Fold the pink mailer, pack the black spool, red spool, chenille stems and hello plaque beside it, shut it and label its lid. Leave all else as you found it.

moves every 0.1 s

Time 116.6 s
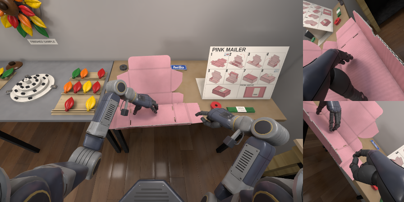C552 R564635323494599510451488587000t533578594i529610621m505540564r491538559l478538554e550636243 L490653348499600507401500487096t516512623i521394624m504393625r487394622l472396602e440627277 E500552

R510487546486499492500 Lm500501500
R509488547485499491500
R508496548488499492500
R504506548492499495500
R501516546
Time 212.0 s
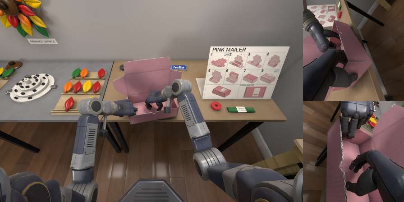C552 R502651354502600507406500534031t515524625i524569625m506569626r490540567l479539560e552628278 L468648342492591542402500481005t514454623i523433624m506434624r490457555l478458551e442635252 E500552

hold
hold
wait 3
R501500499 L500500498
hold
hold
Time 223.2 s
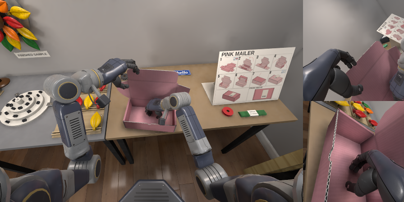C551 R502656346503600507412499548030t515524624i524570625m506569626r490540567l479539560e552633267 L479588348536581546450558436052t515486624i524420625m506419625r490460566l478461560e441630273 E500552

L506495540505493496500
R501517498i500511502 L504509531505495497500
L502521519505498497500
Rt501499501 L501526511504499497500
Ri500512502 L499524507503499498500
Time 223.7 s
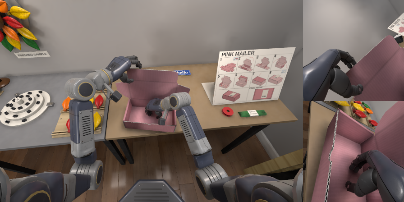C551 R502655346503600508412499548030t515524624i524569625m506569626r490540567l479539560e552633267 L480595361537575554457566438052t515486624i524420625m506419625r490460566l478461560e444631269 E500552

L499515504502500499500
hold
Rt502498501 L500501501
Ri501512502
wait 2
L500501503
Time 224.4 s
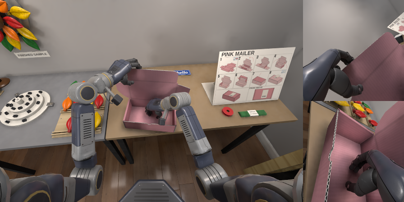C551 R502655346503600508412499548030t515524624i524569625m506569626r490540567l479539560e552633267 L480597361538574555457567439052t515486624i524420625m506419625r490460566l478461560e444632266 E500552

L500501504
Rt502497501
hold
Ri501513501
hold
L501504505502501498500
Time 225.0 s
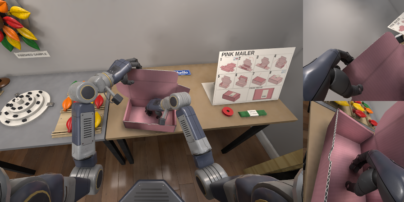C551 R502655346503600508413499548031t516524624i524571625m506569626r490540567l479539560e552633267 L481597362538574556458567440052t515486624i524420625m506419625r490460566l478461560e444632266 E500552

L502510513507503494500
L502515519511504491500
Ri500510502 L502519521513504490500
Rt501497501i500508502 L503521522513504489500r500501500
Rt501496501 L502522522512504488500i500505500r500502500
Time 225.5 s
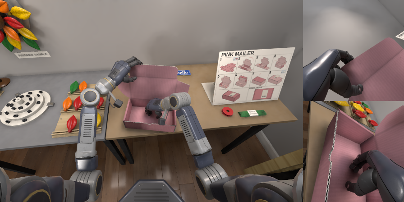C551 R502655346502600508413498548032t515524625i523572626m506569626r490540567l479539560e552633267 L481600372553551568468586461055t515486624i524412625m506419625r490458567l478461560e444634262 E500552

R501518498498500499500i501508501 L503523522511504488500t500496500i500504500m500501500
Ri501508501 L503525524512503488500t500490499i500509500m500505499r500501498l501499498
Ri501507501 L502525520511502489500t501482497i499515500m500508498r500500497l501500497
L501521505508501492500t501482497i499517500m500509499
L501516490504500496500t499510501i499511500m500496501r500501500l500500501
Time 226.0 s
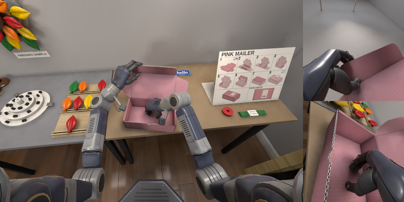C551 R502655346502600508413498548032t515524625i524572626m506569626r490540567l479539560e552633267 L482607378561527574483596479033t516469622i524414625m506428624r490459565l479461557e446633263 E500552

Ri500506501 L500513482i499510500m500493502l500500502
L500511479499501501500i499510500
R502518498 L499511478497501502500i499511500r500501501
Ri501505500 L499512479496500503500i500511500
L499513480495500504500i500511500
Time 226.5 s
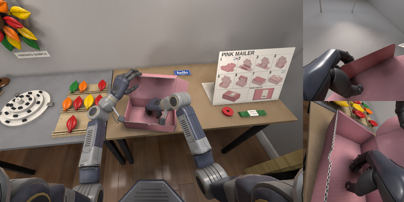C551 R502655346502600508413498548032t515523625i524572626m506569626r490540567l479539560e552633267 L481611366560531574481595476053t515487624i524417625m506419625r490460567l479461559e447635251 E500552

L499515481495501505500i500511500
Ri500504501 L499517482494501505500i499510499
Ri500503501 L499518485493500506500i499509499r500499500
L499520488493500507500i499507499
Ri500503501 L499519492494501506500
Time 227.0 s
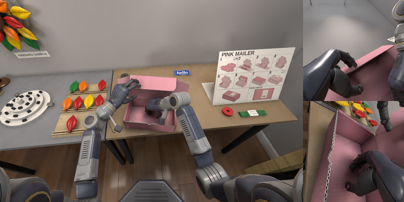C551 R502655346503600508413499549032t515523625i524572626m506569626r490540567l479539560e552633267 L480619357557544569472590466052t515487624i523426625m507414626r490460567l479461559e448636241 E500552

Rt501498500 L500513497496501503500i500502500m500506499
Ri500502500 L501507500498500501500i500499500m500508499
Li500495501m499509499
Li500494501m499509499
Rt501499501i500501501 Li500495500m499510499
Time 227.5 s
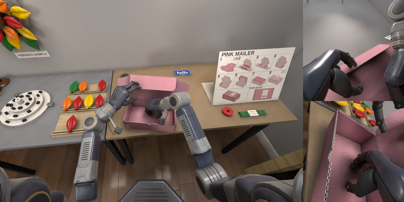C551 R502656346503600507413499549033t515523624i524572625m506569626r490540567l479539560e552633267 L480621356557546569471589465052t515487624i523422626m506417626r490460567l479461559e449636240 E500552

L500503502
Ri500500501 Lm500509499
L499502498497500502500m500508498
L497499487492500507500
Rt501500501i500500501 L495496479487500510500m499505499
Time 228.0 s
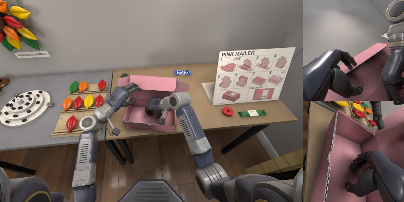C551 R502655346502600507413499549033t515522624i524571625m506569626r490540567l479539560e552633267 L479620352553555565465584458050t515487624i523420625m507423624r490460567l479461559e449635238 E500552

L493495477486500511500
Ri500500501 L491496479485500511500m499501500
Rt501501501 L490496484485500511500m500496501
Ri500499500 L490497488484500510500m501494501
Rt501501500 L490499491484500509500
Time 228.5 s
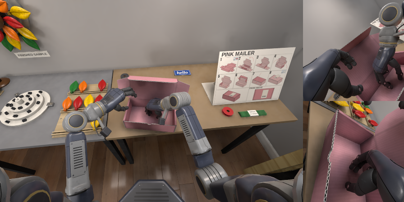C551 R502655346503600508413499549032t515523625i524571626m506569626r490540567l479539560e552633267 L474619341540580545451561438051t515487624i523420625m506421625r490460567l479461559e449636239 E500552

L489499493484500509500
L489499494484501509500
L488500495483501508500
Rt501502500 L486501497483500506500
Ri500498500 L483502500483500502500
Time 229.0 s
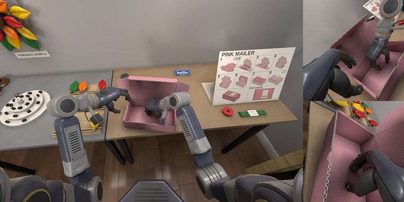C551 R502655346502600508413498549033t515522625i524571626m506569626r490540567l479539560e552633267 L466619336529594518444532423052t515487624i523420625m507420625r490460567l479461559e446635255 E500552

L480504505483500497500
Ri500498499 L479505511485499492500
Rt500503500 L478506514487499488500
L478507515488499487500
Ri499497500 L478507515489498487500
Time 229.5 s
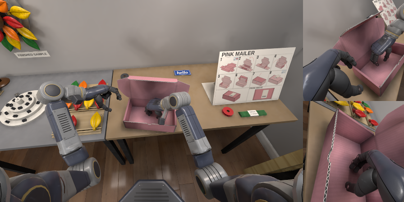C551 R502655346503600507413499549033t515523624i524571625m506569626r490540567l479539560e552633267 L455622341547588494450521416052t515487624i523420625m507420625r490460567l479461559e442631269 E500552

Rt500503500i499496500 L479506515489498486500
L479507515489498486500
L479507515489498487500
Rt500504500 L479507515488498487500
R503517497i500496500 L479507514489498487500
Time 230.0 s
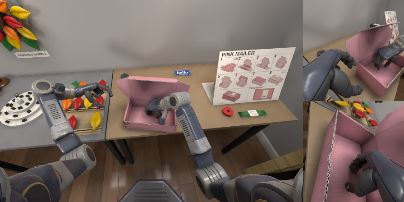C551 R502655346503600507413499549033t515522624i524571625m506569626r490540567l479539560e553633267 L443625348569569479458514410052t515487624i523420625m507420625r490460567l479461559e436626279 E500552

L481507514490498488500
Rt501505500 L485506511491498490500
Ri500496500 L493503505
L499501501
Rt500506500
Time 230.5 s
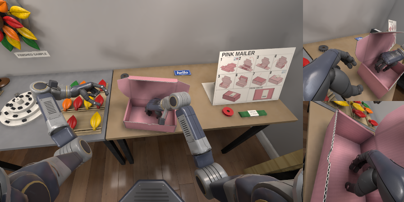C551 R502655346503600507413499549033t515522625i524570626m506569626r490540567l479539560e553633267 L438626351577558474462510408052t515487624i523420625m507420625r490460567l479461559e431622283 E500552

hold
Rt500506499
Rt500506499i499495499
hold
Rt500507499 L502500500
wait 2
Rt501508499
Ri499494499
Lt500502500i500497501m500499500
Lt500508501i500489502m499493501r500502508l500501503
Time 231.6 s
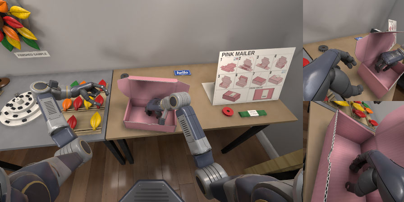C551 R502655346503600507413499549032t515523624i523570625m506569626r490540567l479539560e553633267 L438626351577559475462510408054t515488624i523418626m507420625r490460567l479461560e432622283 E500552

Rt501508499i500494499 Lt500517500i499482501m499484501r499494533l501502520
Rt501508499 Lt500522498i498483499m498478500r496463553l498483543
Lt501518498i498485497m498481499r498437544l493447543
Lr499447523l491435522
Rt500509499 Lr500467503l495455502
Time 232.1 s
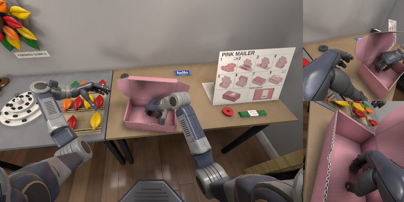C551 R502655346503600507413499549032t515523624i524570625m506569626r490540567l479539560e552633267 L438626351577559475462510408096t515512623i521394624m504395625r488403624l472407608e432622283 E500552

Lr500486498l499480493
Ll501493496
L503502507499500499500t499488501i500507501m500508500r500505499l501505502
L508503519497500498500t499483501i500512501m500513500r500511500l500506503
Ri500495500 L513505532496499498500t500485501i500514501m500512500r500511500
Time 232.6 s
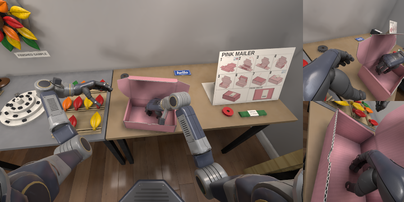C551 R502655346503600507413499549031t515523624i524570625m506569626r490540567l479539560e553633267 L440627356578556473462509408080t515499624i521404625m504404625r488403622l472403606e431621285 E500552

L516506541495498497500t500487500i500512500m500512500r500511500l500506503
L518507544494498497500t500493500i500511500m500511500r500511500l501511503
L518507545494498497500t500494500i500501500m500501500r500507500l501507503
L521507540495498497500t501482499i500507500m500503500r500506500l500506501
Rt500510498i499496499 L527506530496498498500t500498500i500502500m500501500r500503500l500502500
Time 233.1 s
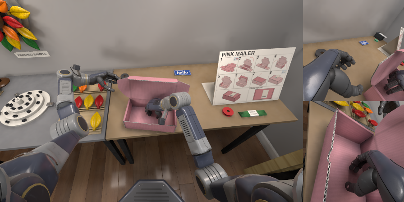C551 R502655346503600507413499549031t515523625i524569626m506569626r490540567l479539560e553633267 L451630378582548469465501406053t515483624i521416626m504413625r488415622l473413610e429607300 E500552

Ri499497499 L531505515497498499500t501487499i500510500m500507500l500503500
L531503499499499499500t500508500i499500500m500503500l500503500
L523501486i500499500l499497498
L511498478l499496498
Rt500510499i500496500 L505496476500498500500l499494498
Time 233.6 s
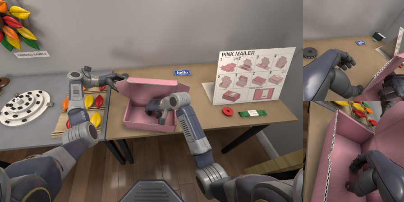C551 R502655346503600507413499549031t515523624i523570625m506569626r490540567l479539560e552633267 L462630374583547470466500406055t514487624i521417626m504417625r488417622l473419611e437614296 E500552

L506495475500494500500t500503500l499496498
L511494476499490500500l499496498e512529464
L517492480499488500500t503505501l499496498
L522491487500488499500l499496498
L524493493500489499500t506505501l499496498
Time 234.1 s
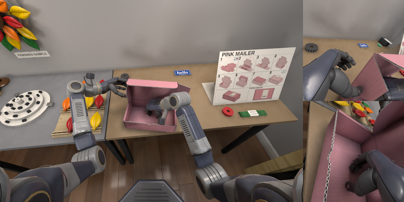C551 R502655346503600507413499549031t515523625i524570625m506569626r490540567l479539560e553633267 L470626365587547487485500401057t512490624i521417626m504417625r488417622l473418611e445627279 E500552

L520497498500491500500l499497498
L511499501t505502500l499497498
Ll499497498
Lt504500500l499496498
Rt499510498 Lt503499500l499496498
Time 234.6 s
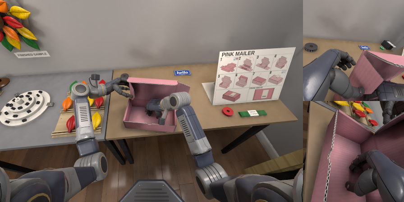C551 R502655346503600507413499549031t515524625i524570625m506569626r490540567l479539560e552633267 L473626365588547492491500400060t516492624i521417626m504417625r488417622l473418611e447630274 E500552

Ri500497500 L503501500499498499500t500501500i500505500m500505500r500505500l499496498
L506502499500494499500t499500500l499496498
L509503498500491500500i500505500m500505500r500505500l499496498
L511503498500491501500i500505500m500505500r500505500l499496498
Rt501504499 L511502498500492500500i500505500m500505500r500505500l499496498
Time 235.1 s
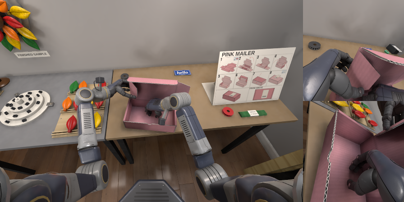C551 R502656346501600508413497549023t514530623i524568625m506569626r490540567l479539560e553633266 L477626364588547503503500400053t515493624i521424626m504424625r488424622l473418611e449632267 E500552

Rt502502500 L510502498500494500500i500505500m500505500r500505500
Rt502500500i500500501 L508501499500496500500i500506500m500505500r500505500l499492498
Rt502498501 L506501500500497500500i500506500m500505500r500506500
Rt502497501i500501501 L505501500500498500500i500506500m500505500r500506500
Rt503496501 L505501500500499500500i500506500m500505500r500506500
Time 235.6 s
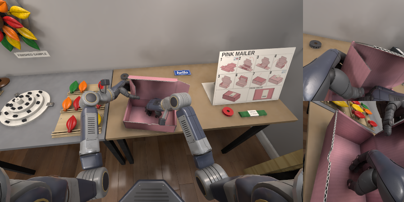C551 R502656346501600508413497549023t514530623i524568625m506569626r490540567l479539560e553633266 L480627364588547508509500400046t515493624i521433626m504432625r488432622l472410609e450633263 E500552

Rt503495501 L504501500500499500500i500506500m500505500r500506500
Rt503493502i500502501 L504501500i500500499m500505500r500506500
Rt503492502i500503501 L504500500i500498500m500505500r500506500
Rt504491502 L504500500m500505500r500506500
Rt504490502i500504501 L503500500m500505500r500506500
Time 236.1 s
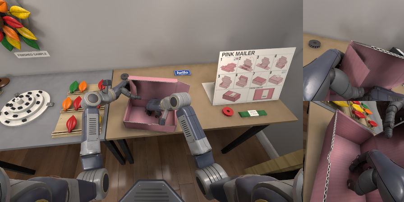C551 R502656346501600508413497548024t514530623i524567625m506569626r490540567l479539560e553633266 L482627364588546509510500401042t515493624i521433626m504439625r488441622l472410609e451633262 E500552

Rt504489502 Lm500505500r500506500
Rt505488502i500505501 Lm500505500r500501499
Rt505487502i500506501 Lt501486499i500506498m500502498
Rt505485502 L502500499t502473497i499512496m500504497l500501500
Ri500507502 Lt503464493i499517494m500507495r500505498
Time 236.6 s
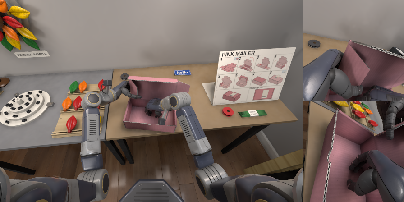C552 R502656346502600508412498548025t515528623i524568625m506569626r490540567l479539560e553633266 L482627363588547509510500401030t515485624i521439624m504441625r488441622l472411609e450634261 E500552

Rt505483503 Lt502471494i499512496m500509496l500502500
Lt502472494i500514496m501512496r501507497l500502501
Rt504485502i500507501 Lt501473494l501503501
Lr501505498l501502500
Li499511496r500504499l501500500
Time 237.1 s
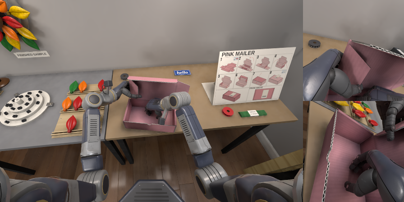C552 R502655346503600507413499548033t518522624i524571625m506569626r490540567l479539560e552632267 L482628364588547510511501401025t516483624i521442624m505444624r488445620l473414610e450634260 E500552

Rt501488502i500505501
Li499510497l499500500
Rt499490501 Lt500472493l500499500
Rt498493501 Lt500486497i500505498m500505498r500502499l500499500
Rt497494501i500503501 Lt500501500i500500499m500501500r501500500l501500500
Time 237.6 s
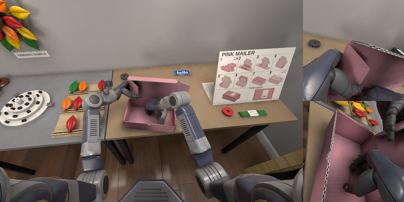C552 R502655346503600507413500549037t518519625i523571626m506569626r490540567l479539560e552632267 L483628363588547510511501401025t515484624i520442624m505444624r488445621l472411609e450634260 E500552

Rt497495501 Lt500502500i500498500m500498500r500498500l501499500
Rt496496501 Lt500502500i500497500m500497500r500497500l500497499
Rt496497500 Lt501500500i500497500m500497499r500497500l500497499
Rt495498500i501503500 Ll500499500
Rt495499500i502503500 Ll500503501
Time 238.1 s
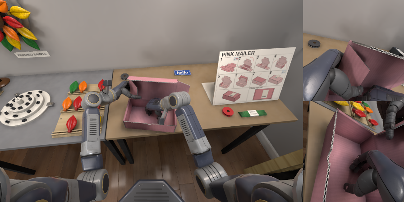C551 R502655346503600507413500549037t518519625i523571626m506569626r490540567l479539560e552632267 L482627364588546509510500401035t515489624i520438624m504440624r488441621l472410609e450634261 E500552

Rt495500499i502502500 Ll500504501
Rt494501499 L501500501l500505500
Rt494502500 L502500501t502498500l500506500
Rt494504500i501501501 L503500500l501508499
Rt493505500i501500501 L504500500t502497500l500504498
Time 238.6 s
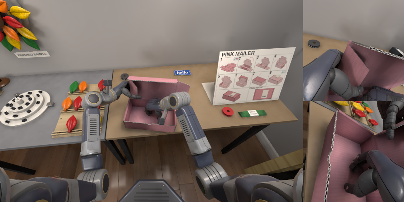C551 R502655346503600507413499549037t517519625i524572625m506569626r490540567l479539560e552633267 L483627364588546509510500401035t515489624i520437624m504440624r488440621l473423612e451634262 E500552

L504501500i500501500l501508498
Rt493506499 Ll499501499
Rt493507499i501499500 Lt502498500l499503500
Rt493508499
Rt492509499
Rt492509498i501498500 L502500501t500496501i501495502m500503501r499504500l500504499
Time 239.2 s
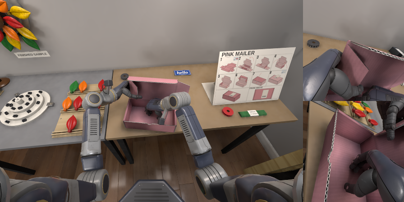C551 R502655346503600507413499550036t517520625i524572626m506569626r490540567l479539560e552633267 L483627363588546509510500401033t516487624i520438624m504440624r488440621l472428610e451634262 E500552

Rt492510498 L503500501t499497501
Rt494509498i501497500 L504500501r500504500l500505500
Rt498506499 L504500500m500505500r500499500l500505500
Rt500504500 L503500500l500505500
Rt502502500 L503500500t501494500i500502500m499500500r500501500l500507500
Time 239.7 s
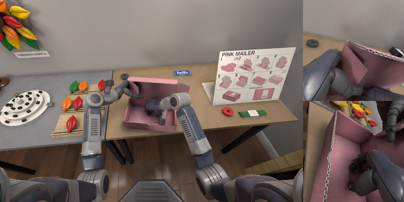C551 R502656346501600508413497549027t509528623i525570625m506569626r490540567l479539560e553633266 L484627363588546509510500401032t514486625i521433626m504444626r487442621l472435609e451634261 E500552

Rt503501501i499499501 L504501500t502482497i500508498m500502498r500501500l500507500
Rt504500501i499498501 Lt503471494i500514496m500505497r501503499
Rt505499501 L503500500t504468490i499516494m501509495r501504499
Rt507498501 Lt503474492i499510496m501510495
Rt508497501 Lt502479493i499510497m501513495r500504499l501504500
